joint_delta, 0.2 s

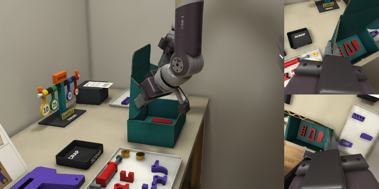R joints 12 43 16 101 -92 -15 51, 526 -227 1004, 37 19 -91, 53 -85 4, 2. L joints -13 47 30 102 -16 -49 -1, 516 34 969, 66 -37 -65, -50 -86 -2, 6. Torso joints 856. Base. Camera 241 855 1276, 30 -90 -31, -95 -31 0

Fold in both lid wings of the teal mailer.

R482434621475796508305501 L433525492517658446497498 T504 B500500500
